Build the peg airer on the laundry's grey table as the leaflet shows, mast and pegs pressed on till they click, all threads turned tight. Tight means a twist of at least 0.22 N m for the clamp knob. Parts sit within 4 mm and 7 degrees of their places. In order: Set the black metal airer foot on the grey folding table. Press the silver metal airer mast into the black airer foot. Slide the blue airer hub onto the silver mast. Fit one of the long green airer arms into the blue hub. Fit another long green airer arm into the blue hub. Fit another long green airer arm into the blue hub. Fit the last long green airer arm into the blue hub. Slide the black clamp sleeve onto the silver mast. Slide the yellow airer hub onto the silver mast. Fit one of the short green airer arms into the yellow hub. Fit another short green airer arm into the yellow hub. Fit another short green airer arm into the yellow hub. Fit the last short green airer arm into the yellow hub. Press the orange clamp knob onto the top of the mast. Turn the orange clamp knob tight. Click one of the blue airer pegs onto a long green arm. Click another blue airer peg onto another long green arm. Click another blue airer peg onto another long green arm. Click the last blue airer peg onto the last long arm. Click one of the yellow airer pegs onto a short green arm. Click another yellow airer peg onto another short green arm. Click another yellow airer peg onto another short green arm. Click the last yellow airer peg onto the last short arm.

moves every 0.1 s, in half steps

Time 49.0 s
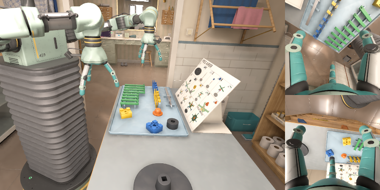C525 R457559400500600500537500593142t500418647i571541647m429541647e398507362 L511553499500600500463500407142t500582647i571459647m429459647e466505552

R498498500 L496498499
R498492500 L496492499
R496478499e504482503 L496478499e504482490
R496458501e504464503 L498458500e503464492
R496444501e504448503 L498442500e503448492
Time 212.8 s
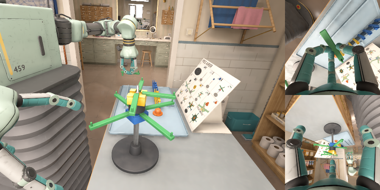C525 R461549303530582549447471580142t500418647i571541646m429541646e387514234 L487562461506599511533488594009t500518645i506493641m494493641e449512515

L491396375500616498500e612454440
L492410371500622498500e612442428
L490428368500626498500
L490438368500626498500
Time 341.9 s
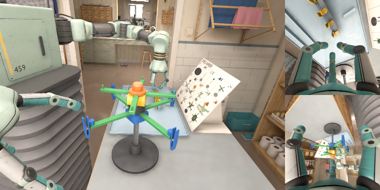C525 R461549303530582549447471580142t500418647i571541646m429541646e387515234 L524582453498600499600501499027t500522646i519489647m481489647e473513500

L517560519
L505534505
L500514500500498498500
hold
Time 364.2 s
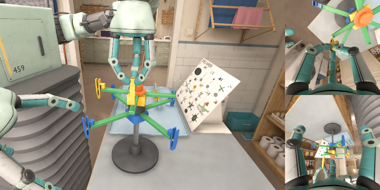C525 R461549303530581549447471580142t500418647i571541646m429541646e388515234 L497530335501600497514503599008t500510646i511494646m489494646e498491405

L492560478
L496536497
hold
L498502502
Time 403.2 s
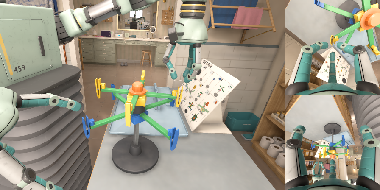C525 R461549303530582549447471580142t500418647i571541646m429541646e387515234 L532533361501600500401501514028t500522647i519489646m481489646e497477424

hold
L498508502500502500500
L498520502500504502500
L498530502502504502500
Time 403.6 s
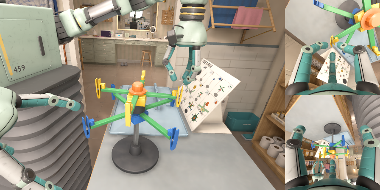C525 R461549303530581549447471580142t500418647i571541646m429541646e387515234 L531535361500600500401500515028t500522647i519489646m481489646e497478424

L499534504502504502500
L497532504
L497528504
hold
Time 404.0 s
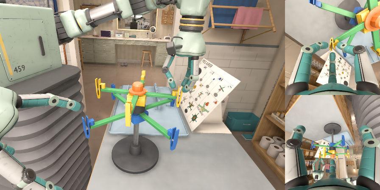C525 R461549303530581549447471580142t500418647i571541646m429541646e387515234 L531541361499600501401499517028t500522647i519489646m481489646e499481423

hold
hold
Lt500496500i497502500m503502500
Lt500495500i496502500m504502500
Lt500495500i496502500m504502500
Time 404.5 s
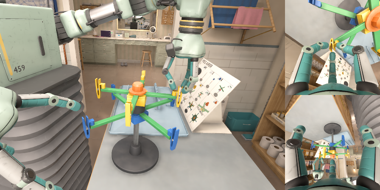C525 R461549303530581549447471580142t500418647i571541646m429541646e387515234 L531542361499600501401499517023t500519647i517490647m483490647e499482424

Lt500495500i496502500m504503500
Lt500495500i496502500m504503500
Lt500495500i496503500m504503500
Lt500495500i496503500m505502500
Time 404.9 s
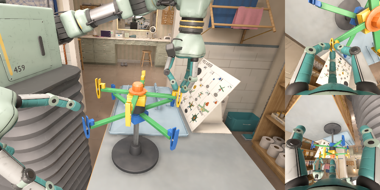C525 R461549303530582549447471580142t500418647i571541646m429541646e387515234 L531542361499600501401499517013t500514647i513492647m487493647e499482424

Lt500499499i498501499m502501499
Lt500494497i492504496m508504496
Lt500490494i486507491m513508491
Lt500487493i484509490m517509490
Lm516509490
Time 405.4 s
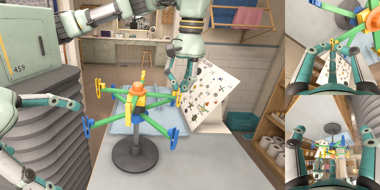C525 R461549303530581549447471580142t500418647i571541646m429541646e387515234 L531542361499600501401499517009t500512646i511494646m489494646e499482424

hold
Lm515508491
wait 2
L498498500498498500500
L496500497498496500500
L496500497
hold
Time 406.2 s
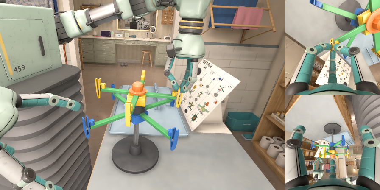C525 R461549303530582549447471580142t500418647i571541646m429541646e387515234 L531542361499600500401499515009t500511646i512494646m489494646e499482424

hold
hold
L498500502500494500500e503512492
L497500504500490500500t500492496i488505494m511506494
L497502504500490500500t500497499i496502498m504502498
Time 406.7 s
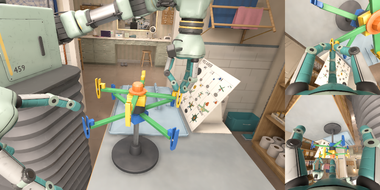C525 R461549303530582549447471580142t500418647i571541646m429541646e387515234 L531542360499600500401499514009t500511646i512494646m489494646e499483423

L497500504t500501500i501500500m499500500
Lt500502500i502499500m498499500
Lt500504500i502498500m497499500
Lt500504500i503498500m496498500
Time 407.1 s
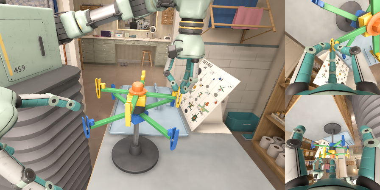C525 R461549303530582549447471580142t500418647i571541646m429541646e387515234 L531542361499600501401499510014t500514646i514493646m487492646e499483423

Lt500508500i505496500m494496500
hold
Lm497498500
hold
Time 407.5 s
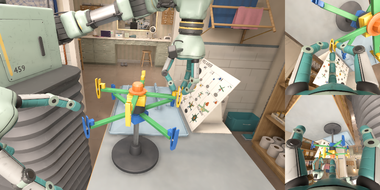C525 R461549303530581549447471580142t500418647i571541646m429541646e387515234 L531542360499600501401499510027t500521646i518490646m481489646e499483424

hold
hold
L498476502
L497456506
L488438522
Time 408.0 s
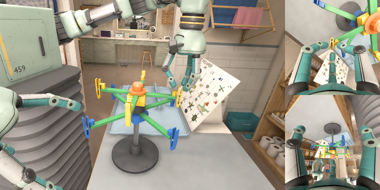C525 R461549303530582549447471580142t500418647i571541646m429541646e387515234 L531538361499600500401499510027t500522646i519489646m481489646e499482423

L474436546t500505500i505497500m496498500
L455444584t500514500i512493500m488493500
L439456615t500521500i518489500m481489500
L427468638t500526500i522487500m477487500
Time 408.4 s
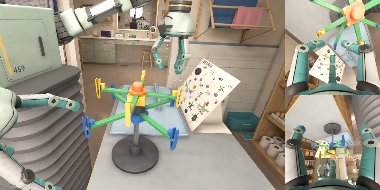C525 R461549303530581550447471580142t500418647i571541646m429541646e387515234 L524529375500600500401500510057t500538646i531482647m469482647e496475437

L422480645t500527500i524486500m476486500
L420490646t500527500i525486500m475486500
L420498646t500528500i525485500m475486500
L420504646t500523500i520489500m481489500
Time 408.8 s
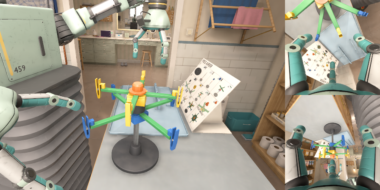C525 R461549303530581549447471580142t500418647i571541646m429541646e387515234 L511528400500600500401500510126t500572647i561465647m439465647e489474464

L419510648t500513500i514492499m486492499
L419516648t500506500
L422522645t500502500
L428528632
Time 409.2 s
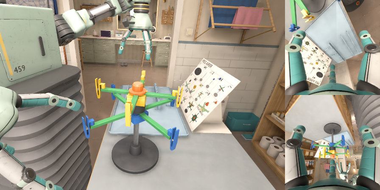C525 R461549303530581549447471580142t500418647i571541646m429541646e387515234 L498531426500600500401500510142t500582647i571459646m429459646e475479489

L438534613
L453536581
L471534552
L485522526
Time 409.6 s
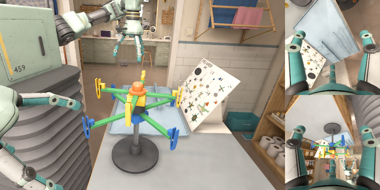C525 R461549303530582549447471580142t500418647i571541646m429541646e388515234 L490537440500600500401500510142t500582647i571459646m429459646e464488503

hold
hold
hold
hold
hold
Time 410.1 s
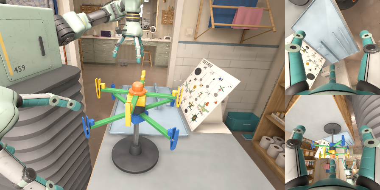C525 R461549303530582549447471580142t500418647i571541646m429541646e388515234 L490538440499600500401499510142t500582647i571459646m429459646e463489504

hold
L498498500
L498498498
hold
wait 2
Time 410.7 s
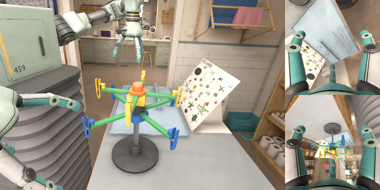C525 R461549303530582549447471580142t500418647i571541646m429541646e388515234 L490538440499600500401499510142t500582647i571459646m429459646e463489503

hold
hold
hold
hold
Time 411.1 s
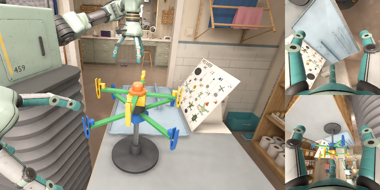C525 R461549303530582549447471580142t500418647i571541646m429541646e388515234 L490538440499600500401499510142t500582647i571459646m429459646e463489503

hold
hold
hold
hold
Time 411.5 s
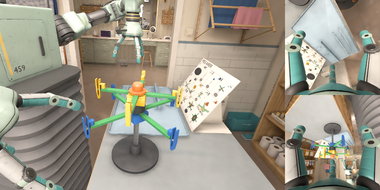C525 R461549303530582549447471580142t500418647i571541646m429541646e388515234 L490538440499600500401499510142t500582647i571459646m429459646e463489503

done
